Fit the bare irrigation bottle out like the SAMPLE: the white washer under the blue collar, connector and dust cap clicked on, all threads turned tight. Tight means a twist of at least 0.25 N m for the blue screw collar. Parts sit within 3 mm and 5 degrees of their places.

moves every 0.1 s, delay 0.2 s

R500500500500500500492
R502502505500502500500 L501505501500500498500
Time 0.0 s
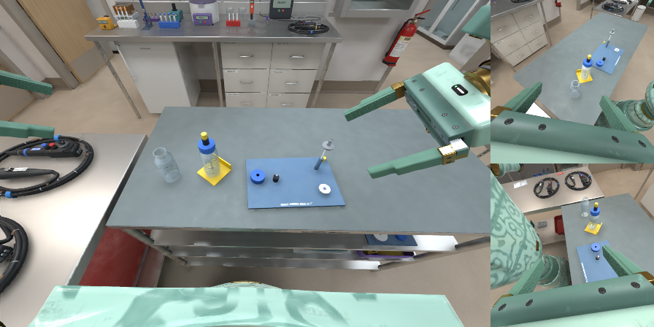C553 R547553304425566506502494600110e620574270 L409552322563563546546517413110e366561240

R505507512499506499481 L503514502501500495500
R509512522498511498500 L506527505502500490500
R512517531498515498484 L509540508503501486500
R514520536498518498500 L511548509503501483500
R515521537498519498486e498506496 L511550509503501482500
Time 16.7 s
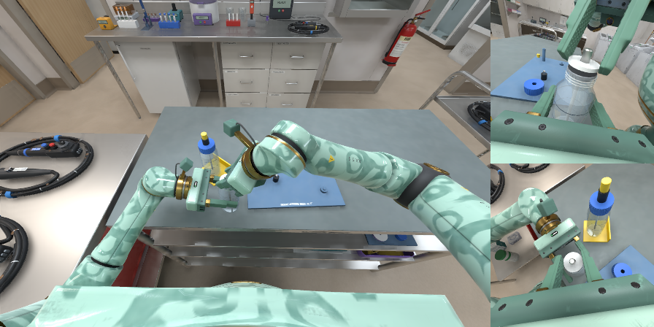C553 R487598314445579526542500591034e586577295 L495613311598521498498500400057e416611245

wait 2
R500501500
R500500499499500499518
hold
R500499500500500500500
hold
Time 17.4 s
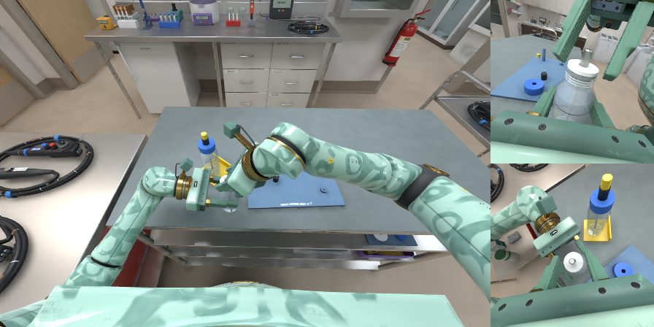C553 R487598314445580526542500591052e586577295 L496613311598521498498500400057e416611245

R501497500
R501489500
R501481500500498499504
R504483503500489496500
R510491508501478492508
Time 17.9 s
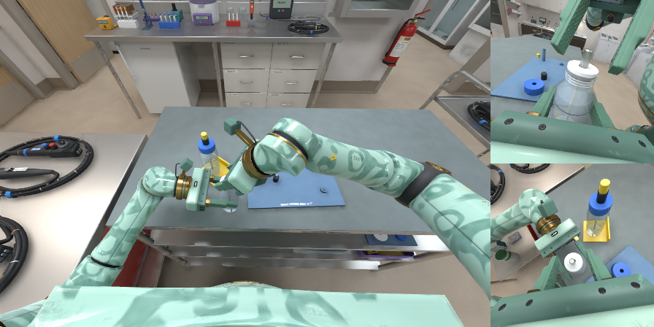C553 R487595314445580526542500591053e586575296 L495613311598521498498500400057e416611245

R517503514501467487500
R521514517501459484506e502472511
R525522520502456483500e495472512
R526527522504456482503e488471513
R527533524506460481500e483475512
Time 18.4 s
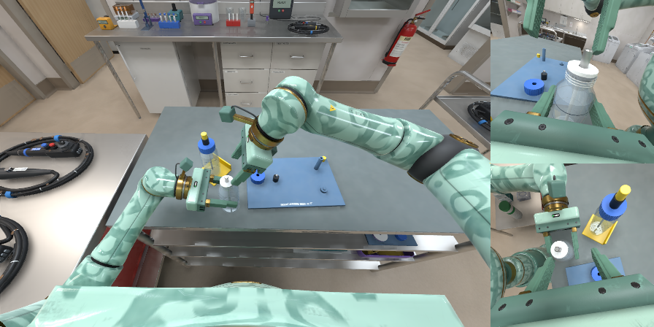C553 R495596320457590499488495599070e588563301 L496613311598521498498500400057e416611245

R527538525509464481500
R525539523510470484500
R520535519510478487500
R514527514508485491500
R508517509506491494500
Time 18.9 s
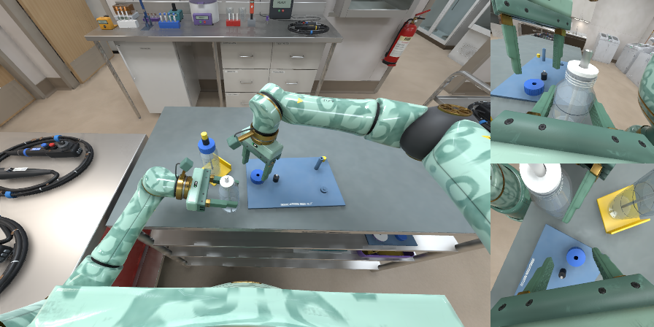C553 R509615333491599493429499570073e580552307 L496613311598521498498500400057e416611245

R503508504503496497500
hold
hold
hold
hold
R500508501
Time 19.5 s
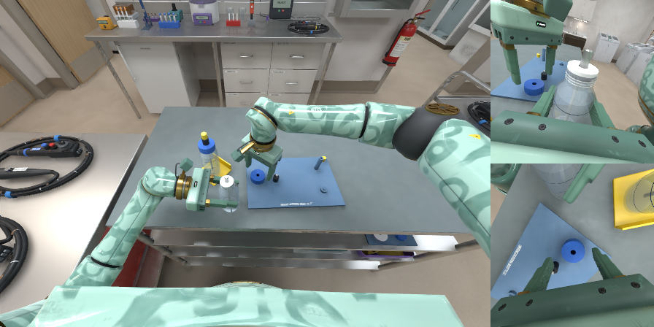C553 R512621336500600500421500561073e577552307 L496613311598521498498500400057e416611245

R500517501500500500495
R500519501
R500517501501500500496
R500511501
R500506500500500500460
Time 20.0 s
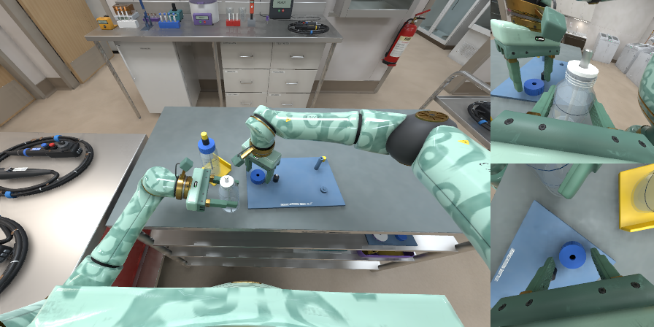C553 R512628337500600500421500561064e576555307 L496613311598521498498500400057e416611245

R500502500500500500460
R500501499500500500490
R500501499500500500490
R500499499500500500490
R500491499500499500500
R500481499500497500500
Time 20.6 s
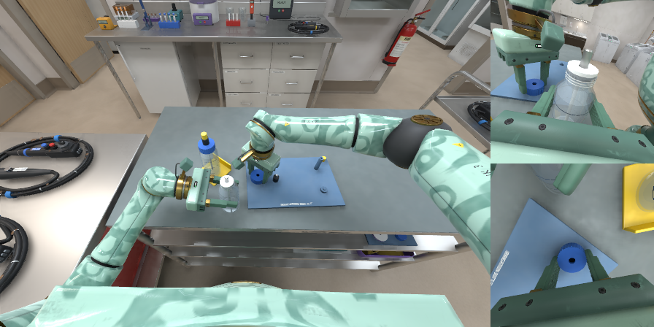C553 R512630337500600500421500561047e575557307 L495613311598521498498500400057e416611245

R498472498500492500500
R495465497500486500500
R493458495500480500500e499474504
R491454493500476499500e496471504
R490453492500473499500
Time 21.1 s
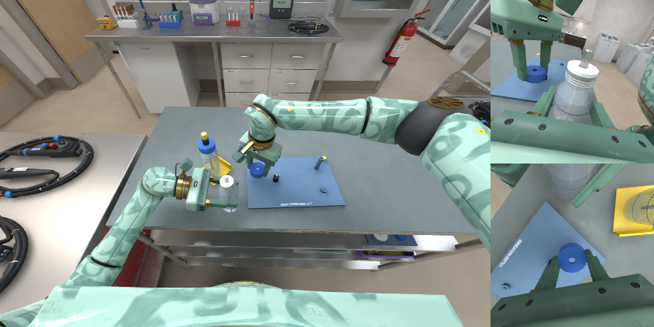C553 R511617336500600501412499548047e577549308 L496613311598521498498500400057e416611245

R488455491499471500500
R484460489499468500500
R480469487500466500500
R477481484500466499500
R475491483500466500500
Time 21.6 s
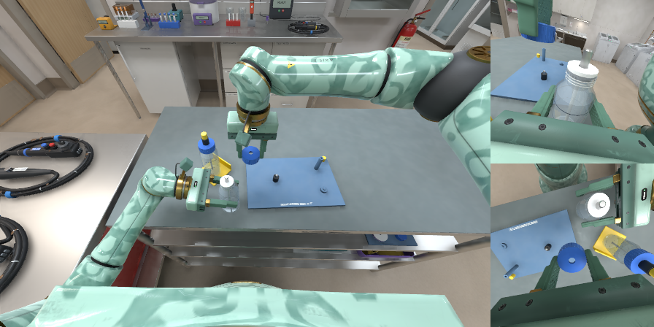C553 R503593331499600500400499495047e573533309 L495613311598521498498500400057e416611245

R476498483500469500500
R479501485500474500500
R484502490500481500500
R490501494500488500500e491505501
R496500497500494501500e496505501
